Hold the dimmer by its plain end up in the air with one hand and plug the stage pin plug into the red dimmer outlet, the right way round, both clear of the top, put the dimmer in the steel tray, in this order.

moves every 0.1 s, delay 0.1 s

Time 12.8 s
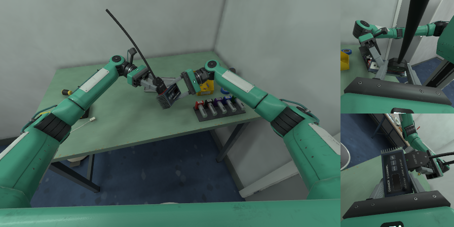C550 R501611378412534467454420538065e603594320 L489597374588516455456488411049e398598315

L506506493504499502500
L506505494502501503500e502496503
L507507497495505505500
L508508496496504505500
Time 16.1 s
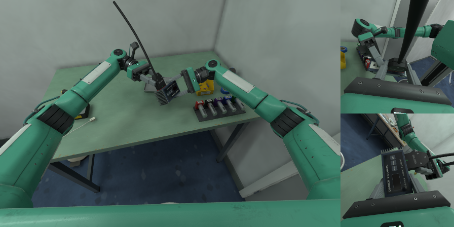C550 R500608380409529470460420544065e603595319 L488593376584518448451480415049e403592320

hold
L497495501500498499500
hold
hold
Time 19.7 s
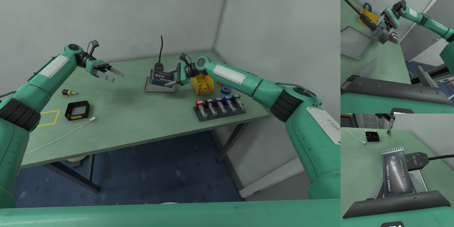C550 R495617413418552523507470595065e599580327 L438602394588540474493457410110e384581314

R499502516491513496500e482481511
R499501516491513496500
R499503515491513496500
R499503515491513497500
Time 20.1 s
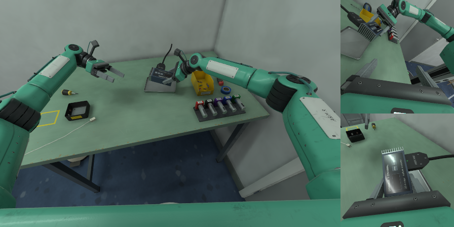C550 R493620421428562530526484595065e592572331 L438602394588540474493457410110e384581314

R500503515492513497500
R499507515492513496500
R499512515493512496500
R498519514494510497500
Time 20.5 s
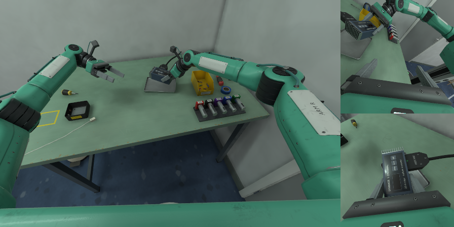C550 R493624428439572534544495590065e582567334 L438602394588540474493457410110e384581314

R499522513495508498500
R500518509497506499500
R501510504499504500500
R501503500
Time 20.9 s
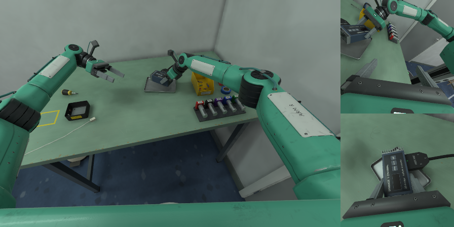C550 R492634434446577535554500584065e569570335 L438602394588540474493457410110e384581314

R501499498
hold
hold
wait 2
L502498498
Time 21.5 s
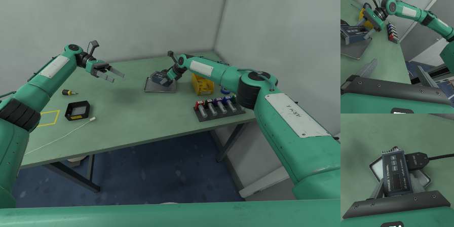C550 R492635434446577535554500584065e568572335 L438602394588540474493457410110e384581314

R502495498 L503497497
R502495498502500500500
hold
L501499498
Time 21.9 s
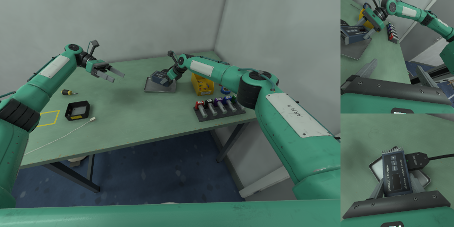C550 R492634434447577536554499584065e568571335 L439602394588540474493457410110e384581314

hold
R501498498
R501500498501500502500
R502502499
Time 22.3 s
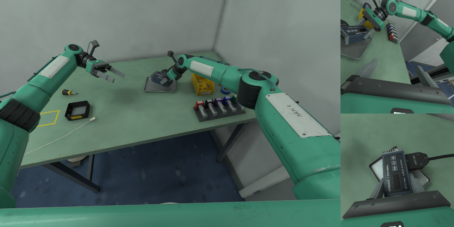C550 R492635434446576536554499584065e568571335 L439602394588540474493457410110e384581314

R503502499e493504501
R502501499502500501500
R502501499
R502502498
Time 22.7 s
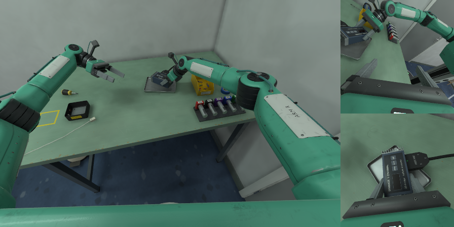C550 R493637435445576536554499584065e568572335 L439602394588540474493457410110e384581314

R501502498
R501502498
R502502498
R502502498
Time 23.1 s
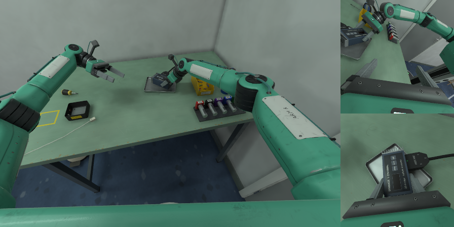C550 R493639435445576536554499584065e567574335 L439602394588540474493457410110e384581314

R501502498
R501502498
R501502498
R501502498
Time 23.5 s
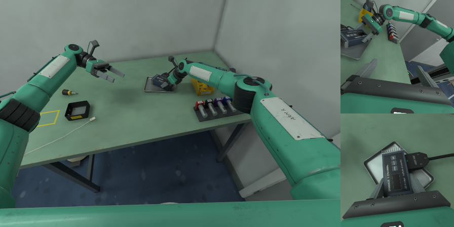C550 R493642435445575536554499584065e566576335 L439602394588540474493457410110e384581314

R501503497
R501497497501500501500
hold
hold
